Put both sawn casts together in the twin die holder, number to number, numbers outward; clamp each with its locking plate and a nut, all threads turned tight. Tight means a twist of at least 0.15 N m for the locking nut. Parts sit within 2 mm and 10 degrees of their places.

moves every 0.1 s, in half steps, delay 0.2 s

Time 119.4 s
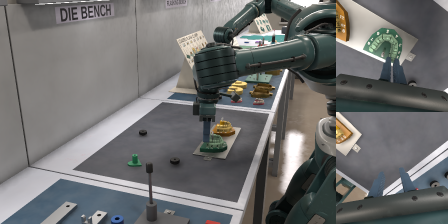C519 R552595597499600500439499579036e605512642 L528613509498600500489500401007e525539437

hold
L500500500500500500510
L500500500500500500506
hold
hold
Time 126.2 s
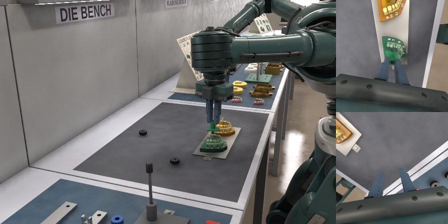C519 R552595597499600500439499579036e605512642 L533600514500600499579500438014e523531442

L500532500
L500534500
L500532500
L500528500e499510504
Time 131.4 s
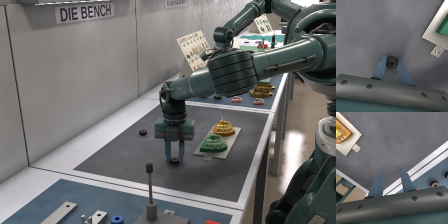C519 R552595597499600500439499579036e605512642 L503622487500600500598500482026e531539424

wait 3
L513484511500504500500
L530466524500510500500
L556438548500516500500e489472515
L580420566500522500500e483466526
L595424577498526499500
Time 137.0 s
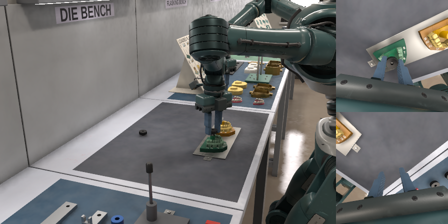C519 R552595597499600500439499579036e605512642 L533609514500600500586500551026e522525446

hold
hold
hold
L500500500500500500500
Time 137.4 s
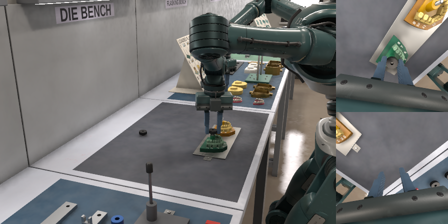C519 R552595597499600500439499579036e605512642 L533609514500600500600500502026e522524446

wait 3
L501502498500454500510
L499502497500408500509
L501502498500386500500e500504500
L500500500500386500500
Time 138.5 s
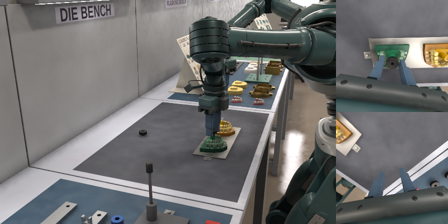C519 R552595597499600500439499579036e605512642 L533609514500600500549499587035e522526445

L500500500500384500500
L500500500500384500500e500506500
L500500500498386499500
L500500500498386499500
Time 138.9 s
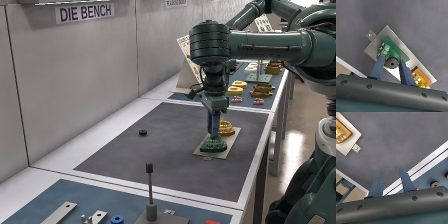C519 R552595597499600500439499579036e605512642 L533609514500600501479499598035e522527444

L500500500500386500500
L500500500502386501500e501504496
L500500500500386500500
L500500500500386500500
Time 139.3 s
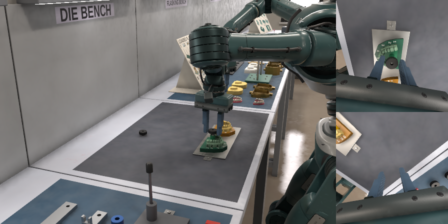C519 R552595597499600500439499579036e605512642 L533609514500600500409500542035e522529444

L500500500500386500500e500506500
L500500500500386500500
L499500502501386498500
L500502500501386498500
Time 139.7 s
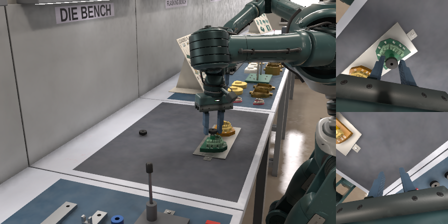C519 R552595597499600500439499579036e605512642 L533609514499600500407499462035e522530444

L500500500500384500500e501508498
L500500500500384500500
L500500500500386500500
L500500500500386500500e499504497
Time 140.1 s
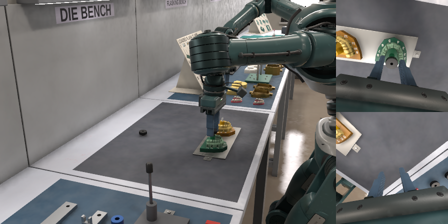C519 R552595597499600500439499579036e605512642 L533609514499600500466500406035e522533443

L500500500500386500500
L500500500500386500500
L500500500500386500500
L500500500500400500500e501508498
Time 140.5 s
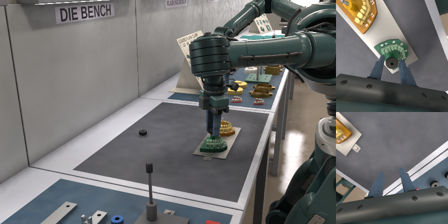C519 R552595597499600500439499579036e605512642 L533609514500600500545500411035e522534443

L500500500500476500500
L500500500500562500482
L500500500500606500500e499490504
L500500500500614500500
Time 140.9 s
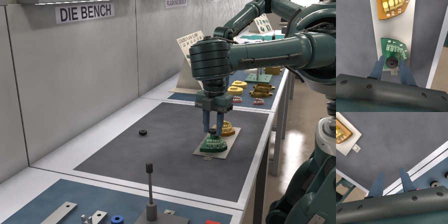C519 R552595597499600500439499579036e605512642 L533609514500600500576500436034e522536442

L500500500500616500500e497488503
L500500500500616500500
L500500500500616500500e499488502
L500500500500614500500
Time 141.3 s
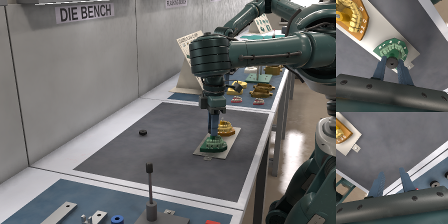C519 R552595597499600500439499579036e605512642 L533609514500600500505500400027e522534443

L500500500500614500500
L501500498500614500500e500490500
L501500498500616500500
L501500498500616500500e499484502
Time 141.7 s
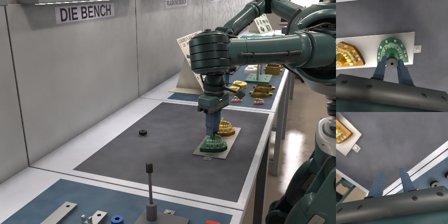C519 R552595597499600500439499579036e605512642 L533609514500600500430500429027e522532443

L501500498500614500500
L501500498500614500500
L501502498500616500500
L501502498500616500500e500492500
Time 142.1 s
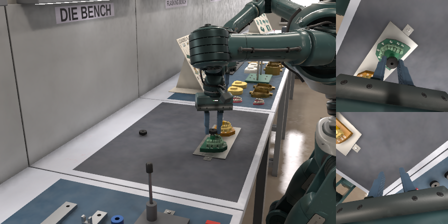C519 R552595597499600500439499579036e605512642 L533609514500600501400500504027e522530444

L499502497500614500500
L499502497500614500500
L499502497500614500500e499488502
L499502497500616500500
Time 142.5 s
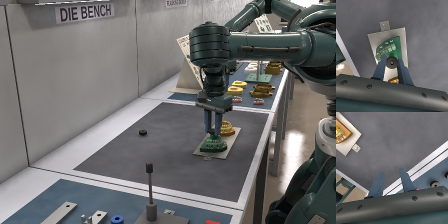C519 R552595597499600500439499579036e605512642 L534609514500600500435500576027e522528444

L499502497500616500500
L499502497500614500500
L499502497500614500500e500492506
L499502497500614500500
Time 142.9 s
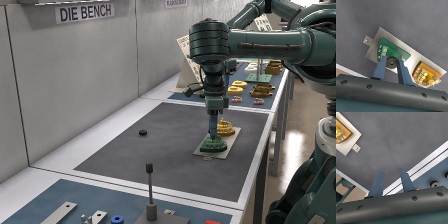C519 R552595597499600500439499579036e605512642 L534609514501600500513500599027e522527445

L499502497500614500500
L499502497500614500500e500492500
L499502497500616500500
L499502497500608500500
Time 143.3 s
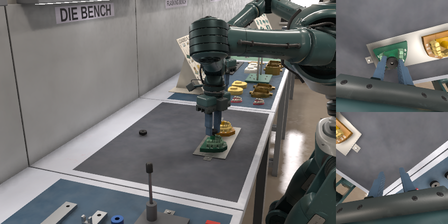C519 R552595597499600500439499579036e605512642 L534609514500600500581500558027e522526446

L499502497500568500500
L501502498500528500500
hold
hold
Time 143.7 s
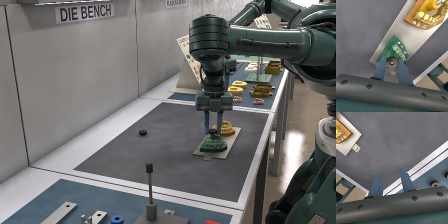C519 R552595597499600500439499579036e605512642 L533609514500600500600500501027e522525446

L501502498500452500510e500496500
L501502498500406500508
L499500502500386500500
L499500502500386500500
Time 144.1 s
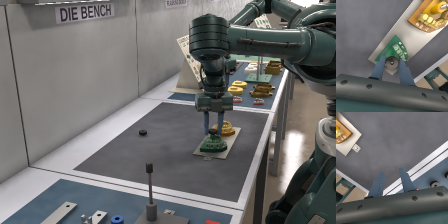C519 R552595597499600500439499579036e605512642 L534609514500600499598500521036e522524447

L498500499499386502500e500506500
L500500500499384502500
L500500500501384503500
L500500500502384501500e501504496
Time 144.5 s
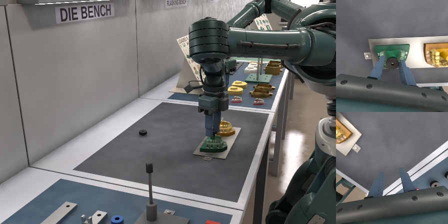C519 R552595597499600500439499579036e605512642 L533609514500600499551501586035e522526446

L500500500500386500500
L499500502500386500500
L500500500500386500500
L500500500500384500500e500506500
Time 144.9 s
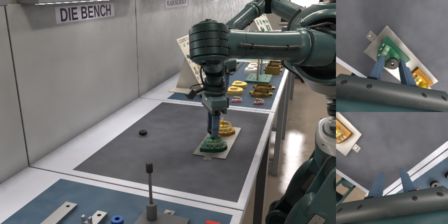C519 R552595597499600500439499579036e605512642 L533609514500600500471500596035e522527445

L500500500500384500500
L500500500500386500500
L500500500500386500500e501508498
L500500500500386500500
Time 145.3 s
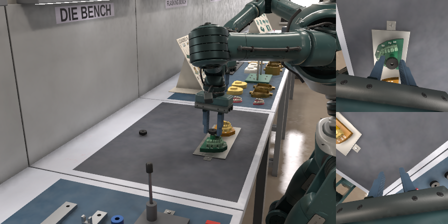C519 R552595597499600500439499579036e605512642 L533609514500600500410500543035e522529445

L499498502500384500500
L500500500500384500500e501508498
L500500500500386500500
L500500500500386500500
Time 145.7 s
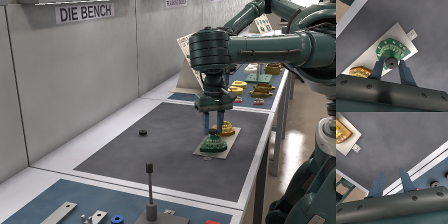C519 R552595597499600500439499579036e605512642 L533609514500600500407500462035e522531444

L500500500500384500500e501506503
L500502500500384500500
L502500501500386500500
L500500500500386500500
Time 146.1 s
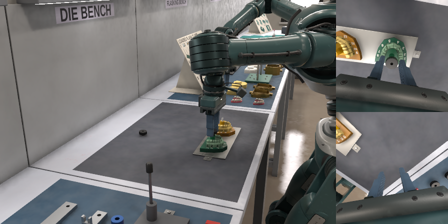C519 R552595597499600500439499579036e605512642 L533609514500600500465500406035e522533443

L500500500500386500500e501504498
L500500500500384500500
L500500500500384500500
L500502500500400500500
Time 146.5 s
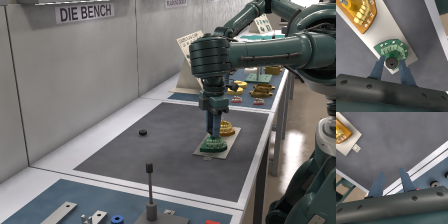C519 R552595597499600500439499579036e605512642 L533609514500600500545500411035e522535443

L500500500500478500500
L500500500500560500482e499492504
L500500500500606500500
L500500500500616500500e498488506
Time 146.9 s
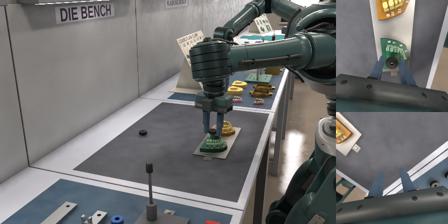C519 R552595597499600500439499579036e605512642 L533609514500600500581500441035e522537442

L500500500500614500500
L500500500500614500500e497488503
L500500500500616500500
L501500498500616500500
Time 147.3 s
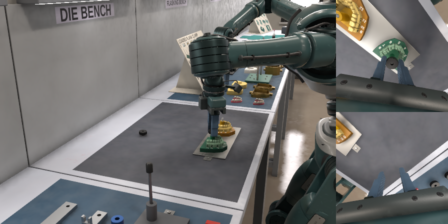C519 R552595597499600500439499579036e605512642 L533609514500600500516500401027e522534443

Re502500501 L501500498500614500500e499488504
L501500498500616500500
L501500498500616500500
L501500498500614500500
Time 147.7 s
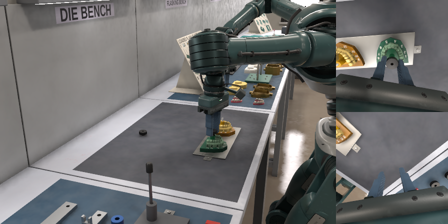C519 R552595597499600500439499579036e605512642 L533609514500600499438499422027e522532444

L501500498500614500500e500488506
L501500498498616499500
L501500498498616499500
L499500497498614499500
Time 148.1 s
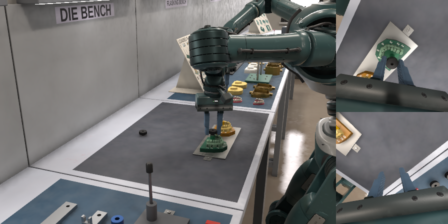C519 R552595597499600500439499579036e605512642 L533609514499600500400499503027e522530444

L499500497498614499500e499488502
L499500497498616499500
L499500497498614499500
L499500497498614499500e499490502
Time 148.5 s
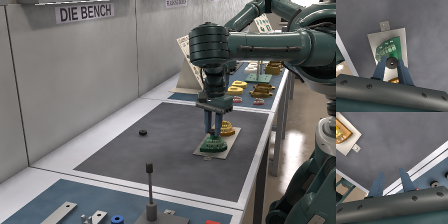C519 R552595597499600500439499579036e605512642 L533609514499600500435499576027e522529445

L499500497498614499500
L499500497498616499500
L499500497498616499500e500490506
L499500497498614499500
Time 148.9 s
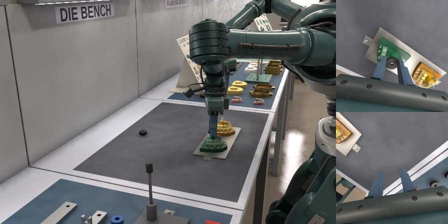C519 R552595597499600500439499579036e605512642 L533609514499600500512500599027e522527445

L499500497498614499500
L499500497498616499500e499492508
L499500497498616499500
L499500497500608500500
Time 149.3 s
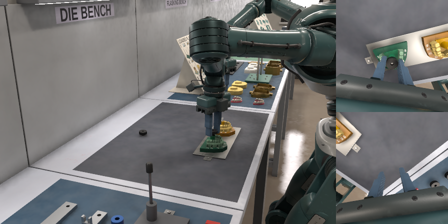C519 R552595597499600500439499579036e605512642 L533609514500600500581500558027e522526446

L499500497500568500500e501492504
L499500497500526500500
hold
hold
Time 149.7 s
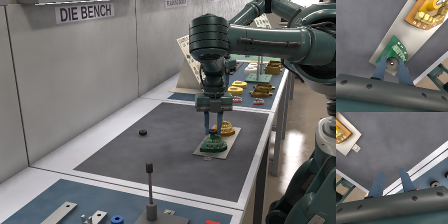C519 R552595597499600500439499579036e605512642 L533609514500600500600500502027e522524446

L500500500500500500500
hold
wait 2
L501500498498452499510
L501500498498406499508
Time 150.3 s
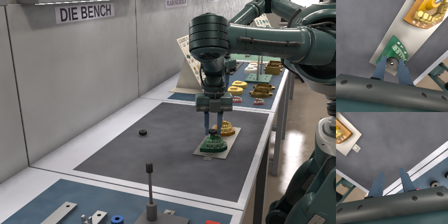C519 R552595597499600500439499579036e605512642 L533609514500600500600500500027e522524447

L500500500500388500500e501508498
L500500500500386500500
L500500500500384500500e501502498
L500500500500386500500
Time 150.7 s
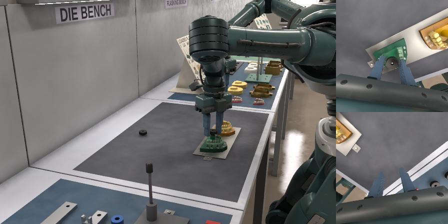C519 R552595597499600500439499579036e605512642 L534609514500600500587500550035e522525446

L499500502500386500500
L500500500498386499500
L500500500498386499500e499504496
L500500500500386500500
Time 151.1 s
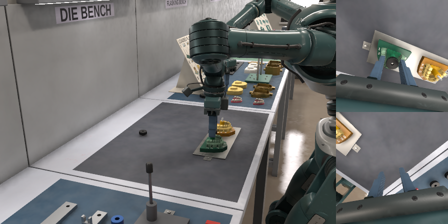C519 R552595597499600500439499579036e605512642 L534609514501600500511500599035e522526445

L500500500500384500500
L500500500500384500500e501506498
L500500500500384500500
L499498502500386500500
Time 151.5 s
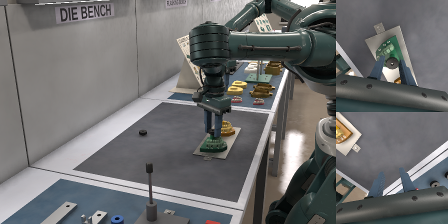C519 R552595597499600500439499579036e605512642 L533609514501600501434500576035e522528444

L500500500501386498500e501508496
L500500500501386498500
L500500500500384500500
L500500500498384499500e499504502
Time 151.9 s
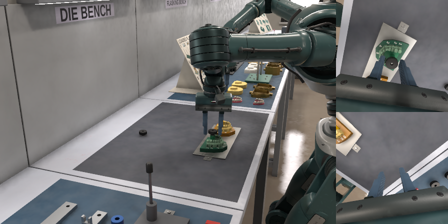C519 R552595597499600500439499579036e605512642 L533609514500600501400500503035e522530444

L500500500500386500500
L500500500501386498500
L502500501501386498500
L500500500500384500500e500504500
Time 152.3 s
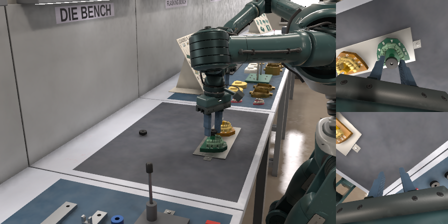C519 R552595597499600500439499579036e605512642 L533609514499600501430500429035e522531443

L500500500500384500500
L500500500500386500500
L500500500499386497500
L500498500501386498500e501504498
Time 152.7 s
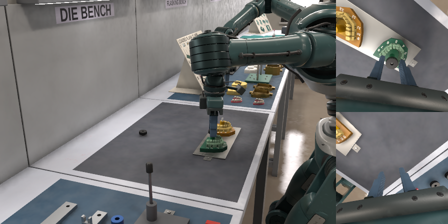C519 R552595597499600500439499579036e605512642 L533609514499600501506501400035e522533443

L500500500500384500500
L500500500500400500500
L500500500500478500500
L498500499500560500482
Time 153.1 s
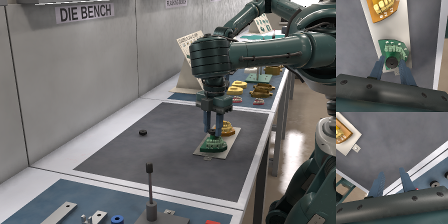C519 R552595597499600500439499579036e605512642 L533609514500600500577500436035e522535443

L500500500500606500500e498486506
L500500500500614500500
L502500501500616500500
L502500501500616500500e499490502
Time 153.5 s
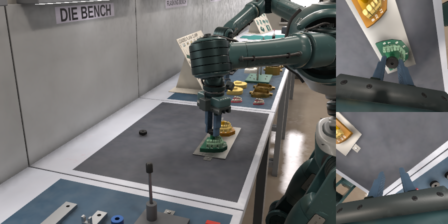C519 R552595597499600500439499579036e605512642 L533609514500600500545500411027e522535443

L502500501502614501500
L502500501502614501500
L503500499502616501500e501490498
L503500499502616501500
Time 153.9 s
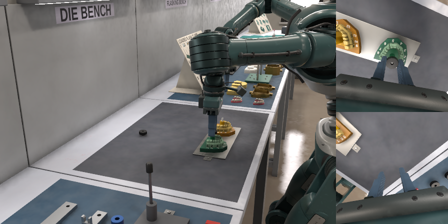C519 R552595597499600500439499579036e605512641 L533609514500600500465500406026e522533443

L501500498500614500500
L501500498500614500500e499488502
L501500498500616500500
L501500498500616500500
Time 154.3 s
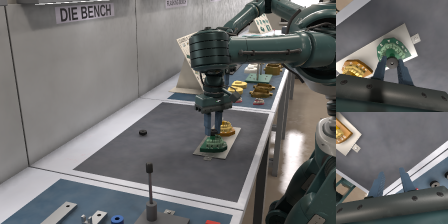C519 R552595597499600500439499579036e605512642 L533609514500600501407500463026e522531443

L501500498500614500500e499490502
L501500498500614500500
L499500497499614502500
L499500497499616502500e499488504
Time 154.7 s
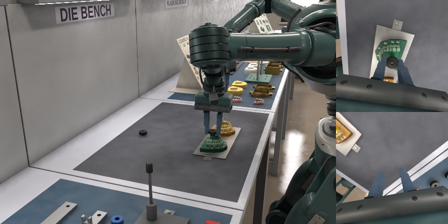C519 R552595597499600500439499579036e605512642 L534609514501600501410500544026e522529444

L499500497502616501500
L499500497502614501500
L499500497501614503500
L499500497501616503500e500486506
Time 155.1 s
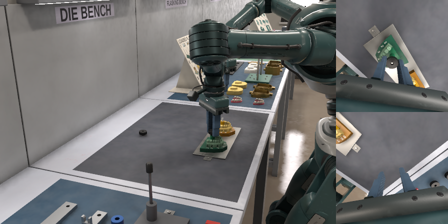C519 R552595597499600500439499579036e605512642 L534609514502600501471500596026e522527445

L499500497501616503500
L498500499500614500500
L498500499500614500500
L498500499500614500500
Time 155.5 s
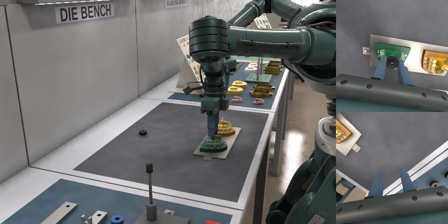C519 R552595597499600500439499579036e605512642 L534609514501600500551500586026e522525446

L498500499502616501500e501490503
L498500499502608501500
L498500499502570501500
hold
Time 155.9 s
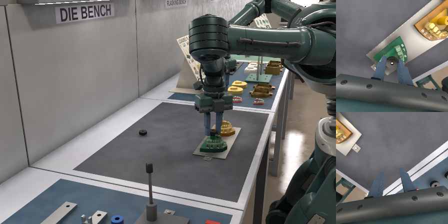C519 R552595597499600500439499579036e605512641 L534609514500600499595500531026e521524447

L500500500500504500500
hold
L500500500500492500510
L500500500500456500509
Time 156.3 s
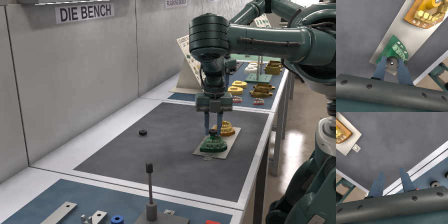C519 R552595597499600500439499579036e605512642 L533609514500600500600500500026e522524447

L500500500500418500500
L500500500500398500500e500502500
L500500500500392500500
L500500500500392500500
